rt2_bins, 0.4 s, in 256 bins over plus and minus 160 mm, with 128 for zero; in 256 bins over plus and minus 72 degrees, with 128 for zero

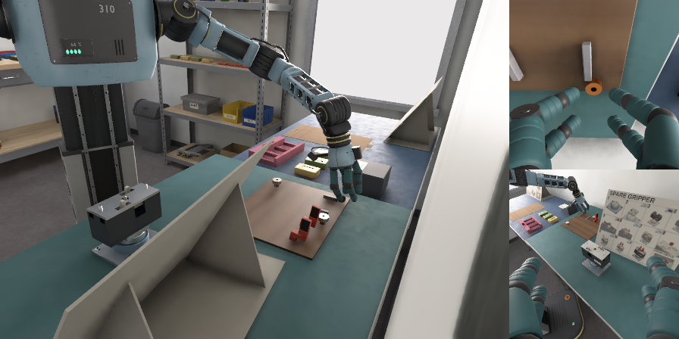R 325 -301 352, 30 83 -48, 93 -37 -6, 112, tips 19 -66 131, 19 66 131, -19 66 131, -19 -66 131. L 535 498 38, 31 15 -94, -44 90 0, 31, tips 19 24 131, 19 -24 131, -19 -24 132, -19 24 131. Base. Camera 1032 -160 460, -74 52 -42, 56 83 4

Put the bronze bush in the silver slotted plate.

0 128 128 128 128 128 128 0 128 128 128 128 128 128 128 128 128 128 128 128 128 128 124 128 128 128 184 128 128 128 128 128 128 128 128 128 128 128 128 128 128 128
